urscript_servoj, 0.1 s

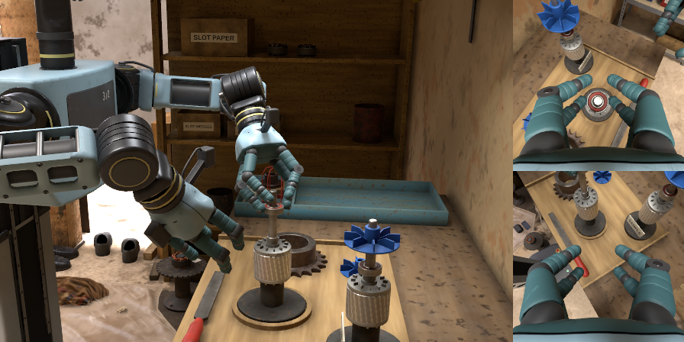R joints 69 98 -65 123 -59 61 -133, 418 -284 1009, 30 57 -76, 88 -48 0, 45, tips 19 -31 131, 19 30 131, -19 31 131, -19 -31 130. L joints 84 20 -76 104 -112 64 -62, 482 -117 1028, 36 -58 -73, -85 -53 0, 19, tips 19 19 130, 19 -16 129, -19 -25 131, -19 23 131. Torso joints 659. Camera 605 -1007 1346, -16 94 -29, 98 17 0
servoj([1.2058, 1.7142, -1.1264, 2.1408, -1.0300, 1.0631, -2.3142]) # right
rq_move(152) # right
set_thumb([0.019, -0.031, 0.131]) # right
set_index([0.019, 0.030, 0.131]) # right
set_middle([-0.019, 0.031, 0.131]) # right
set_ring([-0.019, -0.031, 0.130]) # right
servoj([1.4649, 0.3459, -1.3327, 1.8163, -1.9538, 1.1140, -1.0873]) # left
rq_move(212) # left
set_thumb([0.019, 0.019, 0.130]) # left
set_index([0.019, -0.016, 0.129]) # left
set_middle([-0.019, -0.025, 0.131]) # left
set_ring([-0.019, 0.023, 0.131]) # left
set_torso([0.659])

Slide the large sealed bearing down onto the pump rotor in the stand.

rq_move(151) # right
set_thumb([0.019, -0.031, 0.130]) # right
set_index([0.019, 0.031, 0.131]) # right
set_ring([-0.019, -0.032, 0.130]) # right
servoj([1.4642, 0.3457, -1.3332, 1.8165, -1.9549, 1.1132, -1.0863]) # left
rq_move(175) # left
set_thumb([0.019, 0.026, 0.131]) # left
set_index([0.019, -0.026, 0.131]) # left
set_middle([-0.019, -0.026, 0.131]) # left
set_ring([-0.019, 0.026, 0.131]) # left
